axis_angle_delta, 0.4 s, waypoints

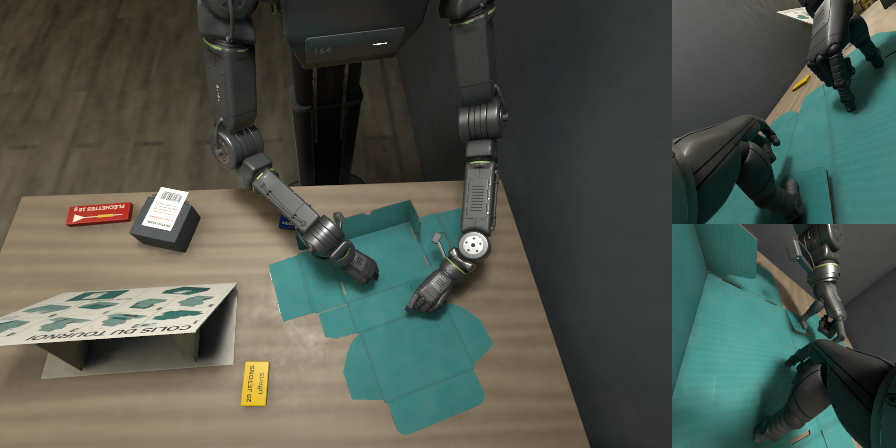R 456 -34 12, 2 0 -100, 56 83 1, 55, tips 13 -8 103, 12 83 105, 5 36 62, -9 34 55, -18 33 50. L 562 74 20, 19 -31 -93, -48 80 -36, 31, tips 12 -10 91, 13 -70 91, 5 -37 63, -8 -33 56, -18 -33 50. Base. Camera 675 -186 829, -41 13 -90, 23 97 4

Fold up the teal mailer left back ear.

right position: -0.1 -0.1 -1.3; rotation: -0.32 0.93 0.21 0.7; gripper: 4.1; thumb: 0.3 0.5 0.1; index: 0.4 -1.2 0.2; middle: 0.0 0.0 -0.1; ring: 0.0 0.0 0.0; little: 0.0 0.0 0.0
left position: -0.2 1.8 2.9; rotation: -0.84 -0.14 -0.52 2.4; gripper: 3.4; thumb: 0.3 0.3 0.0; index: 0.0 0.0 0.0; middle: 0.0 0.0 0.0; ring: 0.0 0.0 0.0; little: 0.1 0.0 0.0
base: 0.0 0.0 0.0
